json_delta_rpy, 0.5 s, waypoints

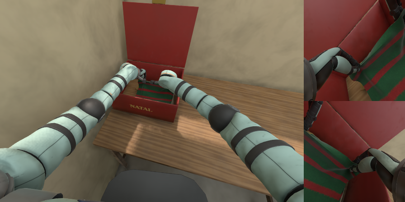R 660 -32 925, 18 0 -98, 95 -25 17, 0, tips 10 37 105, 18 42 105, 3 42 106. L 700 125 919, 16 -9 -98, -95 25 -17, 0, tips 11 -33 105, 18 -42 105, 5 -44 105. Base. Head 6 49. Camera 93 8 1464, 62 7 -78, 10 -99 0

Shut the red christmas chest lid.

{"right": {"position": {"x": 0.1, "y": -0.2, "z": -0.1}, "grip": 0.57, "thumb": {"thumb_x": 2.6, "thumb_y": -26.9, "thumb_z": -0.7}, "index": {"index_x": -0.8, "index_y": 26.6, "index_z": -0.5}, "middle": {"middle_x": 1.0, "middle_y": 25.9, "middle_z": -1.4}}, "left": {"position": {"x": 0.0, "y": 0.1, "z": 0.1}, "grip": 0.55, "thumb": {"thumb_x": 1.9, "thumb_y": 22.4, "thumb_z": 0.2}, "index": {"index_x": 0.1, "index_y": -26.3, "index_z": 0.3}, "middle": {"middle_x": -1.5, "middle_y": -23.9, "middle_z": 0.5}}, "head": {"pan": 0.0, "tilt": -0.1}}
